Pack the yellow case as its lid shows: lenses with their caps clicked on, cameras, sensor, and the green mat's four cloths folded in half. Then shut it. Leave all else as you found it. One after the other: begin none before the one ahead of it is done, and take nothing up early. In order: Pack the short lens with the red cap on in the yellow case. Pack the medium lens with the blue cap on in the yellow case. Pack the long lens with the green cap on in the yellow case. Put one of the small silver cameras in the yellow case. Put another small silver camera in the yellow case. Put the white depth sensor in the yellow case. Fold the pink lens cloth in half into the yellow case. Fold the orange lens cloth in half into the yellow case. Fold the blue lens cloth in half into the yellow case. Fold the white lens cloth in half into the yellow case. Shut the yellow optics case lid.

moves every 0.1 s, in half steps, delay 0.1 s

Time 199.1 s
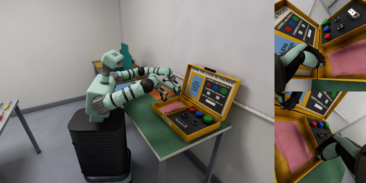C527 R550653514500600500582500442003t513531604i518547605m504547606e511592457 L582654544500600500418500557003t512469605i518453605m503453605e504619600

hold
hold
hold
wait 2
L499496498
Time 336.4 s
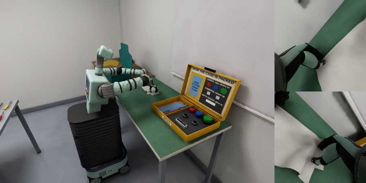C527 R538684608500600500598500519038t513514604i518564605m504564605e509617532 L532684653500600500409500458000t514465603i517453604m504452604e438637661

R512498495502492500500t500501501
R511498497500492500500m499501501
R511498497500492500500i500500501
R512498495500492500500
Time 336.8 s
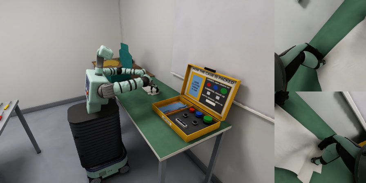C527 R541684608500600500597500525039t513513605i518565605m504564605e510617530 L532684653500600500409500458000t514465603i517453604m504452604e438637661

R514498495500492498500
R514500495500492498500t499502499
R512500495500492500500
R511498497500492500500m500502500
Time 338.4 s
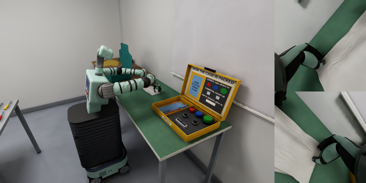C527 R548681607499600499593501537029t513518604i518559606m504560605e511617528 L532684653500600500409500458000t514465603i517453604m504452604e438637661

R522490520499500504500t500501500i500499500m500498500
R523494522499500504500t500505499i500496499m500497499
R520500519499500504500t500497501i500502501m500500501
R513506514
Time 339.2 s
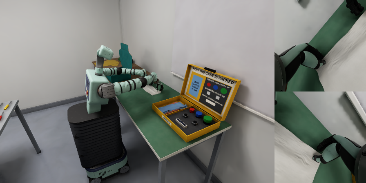C527 R555683614494600498593506537025t513521604i518558606m504559606e504623539 L532684653500600500409500458000t514465603i517453604m504452604e438637661

R497506495m500499499
R499502496
hold
R497500495i500501500
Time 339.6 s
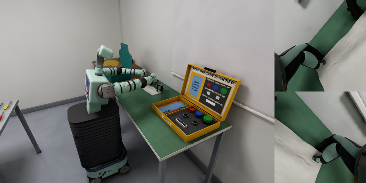C527 R555684614495600498593505537024t513520604i518557605m504558605e504624539 L532684653500600500409500458000t514465603i517453604m504452604e438637661

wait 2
Rt500505500i500495500m500496500
R495500495
R493500494i500495500m500496500
Rt500504500i500493499m500496500
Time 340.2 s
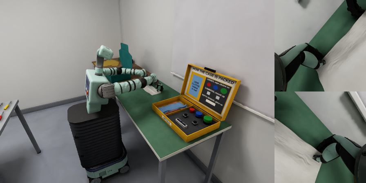C527 R555684614495600498593505537019t513524604i518557606m504555605e504624539 L532684653500600500409500458000t514465603i517453604m504452604e438637661

R493502494t500504500i500492499m500496500
R491502494t500504500i500493499m500496500
Rt500504500i500494500m500496500
R493500494t499504500i500493499m500496500
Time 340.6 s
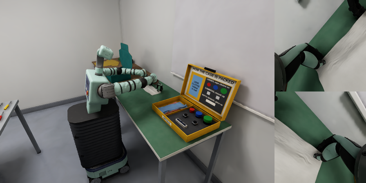C527 R554684614495600498593505537009t513528604i518552606m504550605e505623538 L532684653500600500409500458000t514465603i517453604m504452604e438637661

Rt499504500i500493499m500495500
Rt500504500i499492499m500495500
Rt500505500i499494500m500495500
Rt500505500i500494499m500495500
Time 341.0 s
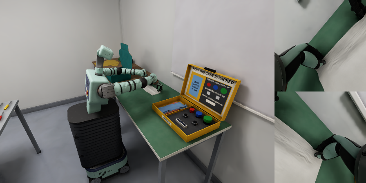C527 R554684614495600498593505537001t513532605i518546606m504545606e505623537 L532684653500600500409500458000t514465603i517453604m504452604e438637661

Rt500507500i500493498m500494500
Rt500505499i500495499m500498499
Rt501511496i499492497m500496497
Rt501517495i498488496m500492497
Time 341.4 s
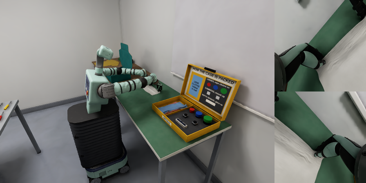C527 R554684614495600498593505537000t512532606i519544606m503543607e505623538 L532684653500600500409500458000t514465603i517453604m504452604e438637661

Rt501519494i498488495m500492497
R495502495
R495502495
hold
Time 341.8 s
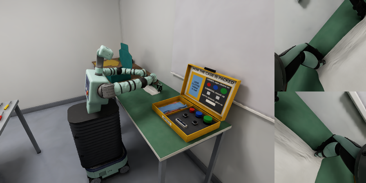C527 R554684614495600498593505537000t512533606i518543606m502542607e505623537 L532684653500600500409500458000t514465603i517453604m504452604e438637661

hold
R495500495 L499494498
R495498495500500500500 L497492497
R495494495 L497488497
R493488494500500498500 L497486497
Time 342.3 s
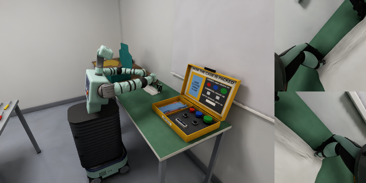C527 R553684613495600498593505537000t512533606i518544606m502542607e505623537 L532684653500600500409500458000t514465603i517453604m504452604e438637661

R493480494 L495482497
R491476494502500499500 L493478496
R491478494502500499500 L493476496
R493478494500500498500 L493478494
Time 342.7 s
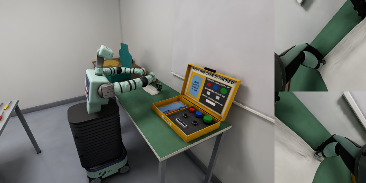C527 R552680613497600499593503537000t512533606i518543606m502542607e507619535 L531680653500600500409500458000t514465603i517453604m504452604e437635662

R493480494500500498500 L495482495
R495484495 L495484497
R497488495 L497488497
R497492497 L499492498
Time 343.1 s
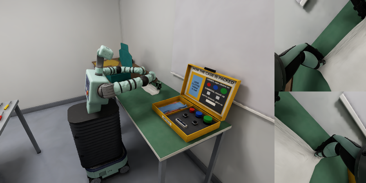C527 R552677613498600499593502537000t512533606i518543606m502542607e508617534 L530677652500600500409500458000t514465603i517453604m504452604e437634663

R497494497
L497496497
hold
hold
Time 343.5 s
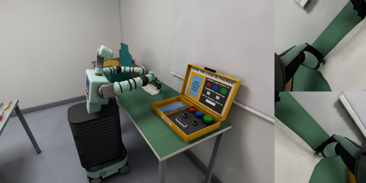C527 R551677613498600499593502537000t512533606i518543606m502542607e508617534 L530677652500600500409500458000t514465603i517453604m504452604e437633663

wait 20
R497494495 L499494498
R495490495500500498500 L497490497
R491486494e503504497 L493484496
R489480493 L489480493
R488474491 L486474490
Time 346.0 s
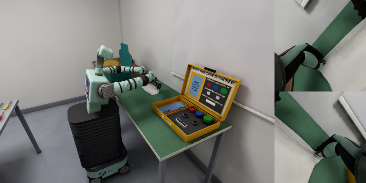C527 R551675612499600499593502537000t512533606i518543606m502542607e508616532 L530675652500600500409500458000t514465603i517453604m504452604e436633664

R484468490 L485468492
R482466489 L483464492
R482466487 L482464489
R480464489 L482464489
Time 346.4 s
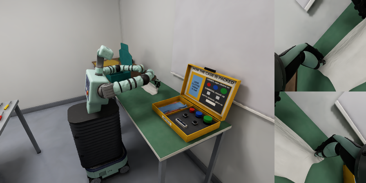C527 R548670611499600500593501537000t512533606i518543606m502542607e510612530 L527670651500600500409500458000t514465603i517453604m504452604e434630665

R482464489500500500500 L482464489
R482464489 L482464489
R482464487 L483464492
R482464489500500498500 L484466490
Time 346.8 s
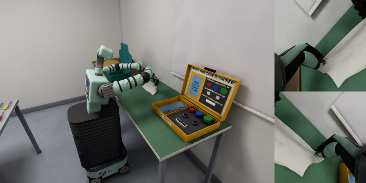C527 R543661609499600500593501537000t512533606i518543606m502542607e510605526 L523661649500600500409500458000t514465603i517453604m504452604e432625667

R484468490 L483468492
R485474492 L487472493
R487478493 L489476493
R492484492 L493484494
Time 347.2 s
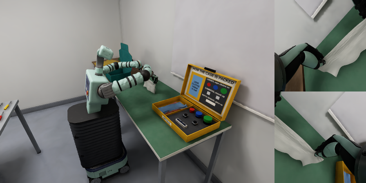C527 R540656608500600500593500537000t512533606i518543606m502542607e510600524 L520656647500600500409500458000t514465603i517453604m504452604e431622668

R495488495 L495488497
R495492497500502500500 L499492498500502500500
R493496496500504500500 L500496500500504500500
R489498495500506500500 L503498503500508500500
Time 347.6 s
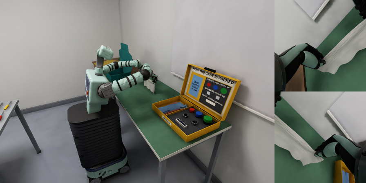C527 R539654607500600500593500537000t512533606i518543606m502542607e510599524 L519654647500600500409500459000t514465603i517453604m504452604e430622668

R485498494500510500500 L505496505500510500500
R479498495500514500500 L509496506500512500500
R475496494500516500500 L511498507502516500500
R470496495500516500500 L513498507500520498500
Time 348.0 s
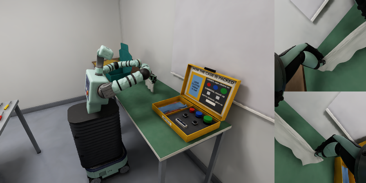C527 R535654607500600500596500528000t512533606i518543606m502542607e509597525 L521654649500600500406500467000t514465603i517453604m504452604e431623668

R466498496500518500500 L515496508500522498500
R466498498500522500500 L515496508500522500500
R463496499500522500500 L517498506500522500500
R461498501500522500500 L518498502500524500500
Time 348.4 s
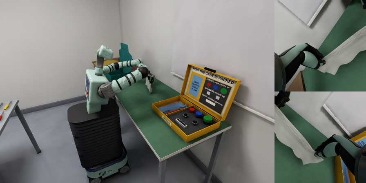C527 R529654606500600501599500516000t512533606i518543606m502542607e507596528 L524654651500600500402500481000t514465603i517453604m504452604e431624668

R460498503500524500500 L518496500502526500500
R460498505500526500500 L519496498502526499500
R461498507500524502500 L517498498500526498500
R461498509498522501500 L517498496500524500500
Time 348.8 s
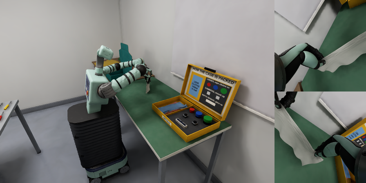C527 R521654608500600501600500498000t512533606i518543606m502542607e502594534 L529654652500600500400500500000t514465603i517453604m504452604e435626666

R463498509498522500500e477510536 L516496494500524500500
R467496510500522500500 L514496491500522498500
R469498511500520500500 L514496491500520498500
R470498511500518500500 L513494491500520500500
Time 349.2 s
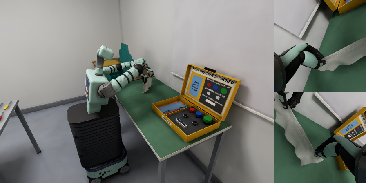C527 R513655611500600500598500481000t512533606i518543606m502541607e497594542 L533655651500600500402500518000t514465603i517453604m504452604e439627663

R473498510500516500500 L509496490500518500500
R479498509500514500500 L506498491502514499500
R484496508500510500500 L504498493502512499500
R489496503500508500500 L503496495500508500500
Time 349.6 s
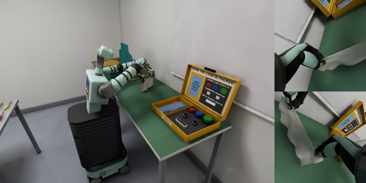C527 R508655614500600500594500467000t512533606i518543606m502541607e491595549 L535655649500600500406500533000t514465603i517454604m504452604e443628660

R492498500 L501496494500504500500
L501496496
R497498497500500500500
hold
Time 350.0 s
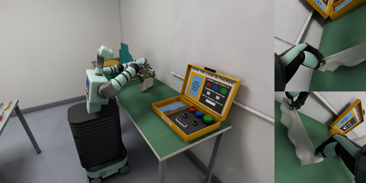C527 R506655615500600500593500464000t512533606i518544606m502541607e490595550 L536655649500600500407500536000t514465603i517454604m504452604e444628659

hold
hold
hold
hold
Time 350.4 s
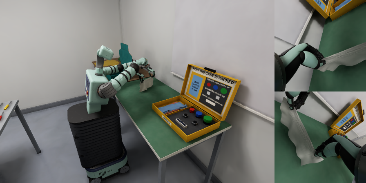C527 R506655615500600500593500464000t512533606i518544606m502541607e489595550 L536655649500600500407500536000t514465603i517454604m504452604e444627659

hold
hold
hold
hold
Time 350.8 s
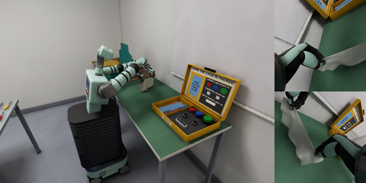C527 R506655615500600500593500464000t512533606i518544606m502541607e489595550 L536655649500600500407500536000t514465603i517454604m504452604e444627659

hold
hold
hold
Re507514498
Re515530496
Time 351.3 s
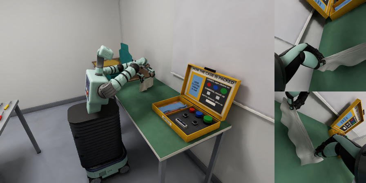C527 R506655615500600500593500464000t512533606i518544606m502541607e489595550 L536655649500600500407500536000t514465603i517454604m504452604e444627659

Re517538496
Re515538497
hold
hold
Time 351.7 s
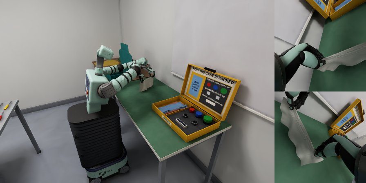C527 R506655615500600500593500464000t512533606i518544606m502541607e492601550 L536655649500600500407500536000t514465603i517454604m504452604e444627659

hold
B500500499
B501495492
B504487477
B506479462
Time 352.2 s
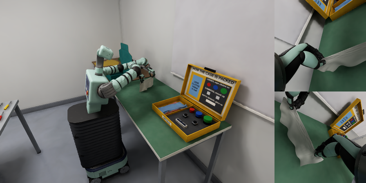C527 R507655614500600500593500463000t512533606i518544606m502541607e493601548 L537655647501600500407501537000t514465603i517454604m504452604e445627658

B507471449
B508465439
B509462433
B509461431
